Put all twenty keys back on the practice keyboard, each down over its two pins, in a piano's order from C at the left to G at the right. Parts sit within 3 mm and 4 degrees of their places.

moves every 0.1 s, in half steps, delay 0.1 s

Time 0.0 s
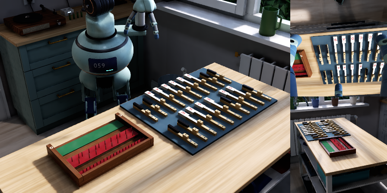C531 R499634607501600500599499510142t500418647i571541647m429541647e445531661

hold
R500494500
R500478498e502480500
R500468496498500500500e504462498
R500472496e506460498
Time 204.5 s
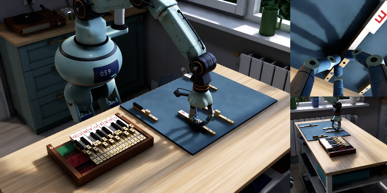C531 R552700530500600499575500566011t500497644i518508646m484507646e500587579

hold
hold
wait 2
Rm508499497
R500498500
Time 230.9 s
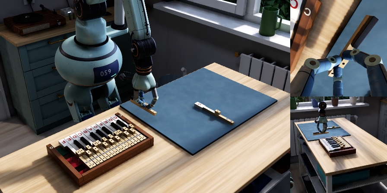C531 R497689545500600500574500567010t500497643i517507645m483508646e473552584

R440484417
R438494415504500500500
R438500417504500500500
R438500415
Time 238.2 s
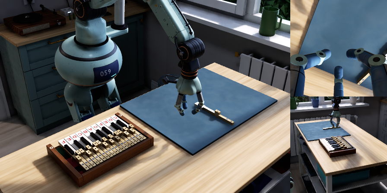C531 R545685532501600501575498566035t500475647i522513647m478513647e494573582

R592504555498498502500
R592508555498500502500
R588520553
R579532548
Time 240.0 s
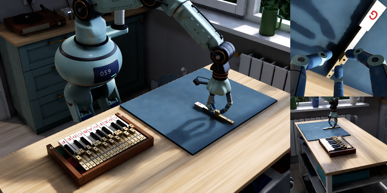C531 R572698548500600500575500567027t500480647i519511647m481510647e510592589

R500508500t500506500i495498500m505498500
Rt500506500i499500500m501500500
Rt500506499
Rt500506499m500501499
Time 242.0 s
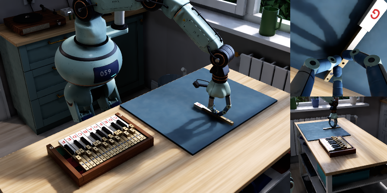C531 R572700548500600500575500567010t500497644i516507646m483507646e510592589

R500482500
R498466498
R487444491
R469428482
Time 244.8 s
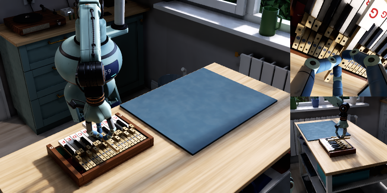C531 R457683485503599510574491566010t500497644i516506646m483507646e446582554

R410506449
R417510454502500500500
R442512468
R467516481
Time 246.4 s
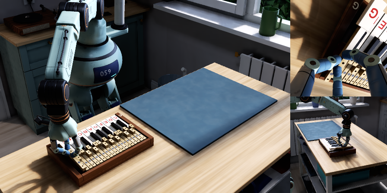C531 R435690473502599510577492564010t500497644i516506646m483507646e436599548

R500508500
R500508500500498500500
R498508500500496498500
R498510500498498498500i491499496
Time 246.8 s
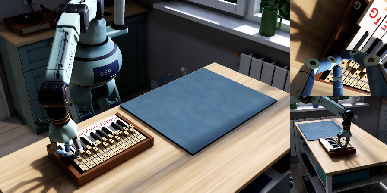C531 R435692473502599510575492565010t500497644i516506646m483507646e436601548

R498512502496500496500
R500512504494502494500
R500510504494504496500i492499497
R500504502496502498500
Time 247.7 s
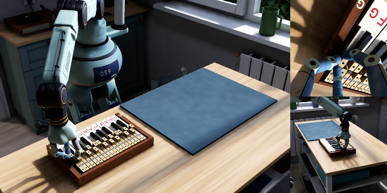C531 R435695473506600506576491564010t500497644i516506646m483507646e435597549

Rt500499500i501501500m499501500
Rt500496500i503502500m497502500
Rt500494500i504502500m496502500
Rt500484502i507506500m492506500
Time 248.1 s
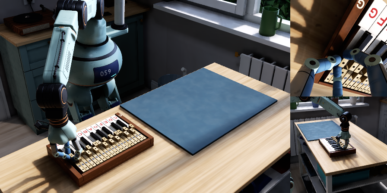C531 R435695473506600506576491564013t500496644i518507646m481508646e435597549

Rt500485502i504505500m494506500
Rt500488502i500502501m495506501
Rt500494501i497501500m497506501
R502498500i497500501m497506502
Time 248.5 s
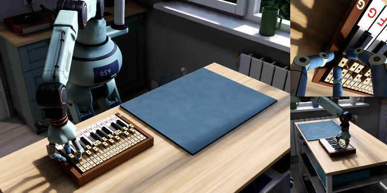C531 R435695473506600506576492564032t500479646i522511646m476511645e435597549

R500494498t500496501i499502501m495508502
R500484498i501501500m495509501
R502470502m495508501
R501444510t500499500
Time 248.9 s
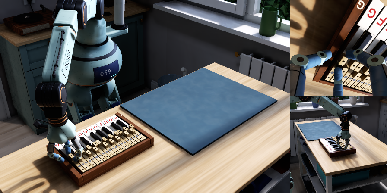C531 R435692473506600506576492564037t500476647i521512647m473516647e435595549

R500426522m500500501
R501424544m505495500
R501434566m508493499
R502444580
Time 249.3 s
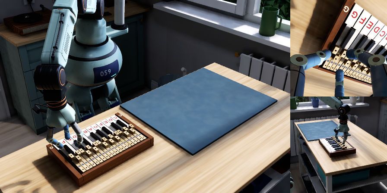C531 R435679478506600506576492564039t500475647i521512646m472518647e436581554

R502454586
R500458586
R500462580
R501472560
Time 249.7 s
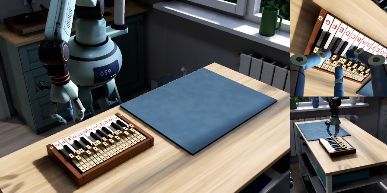C531 R435668498506600505576492564034t500475647i521512646m478513646e437556569

R501484538
R499494518
hold
hold
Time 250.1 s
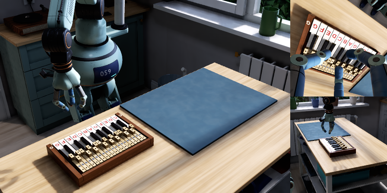C531 R436664506506600506576492564034t500475647i521512646m478513646e437552573

hold
hold
hold
hold
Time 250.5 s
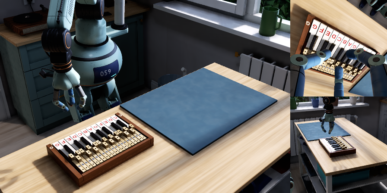C531 R435664506506600506576492564034t500475647i521512646m478513646e437552573

hold
hold
hold
hold
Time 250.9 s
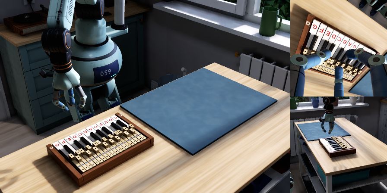C531 R435664506506600506576492564034t500475647i521512646m478513646e437552573

done
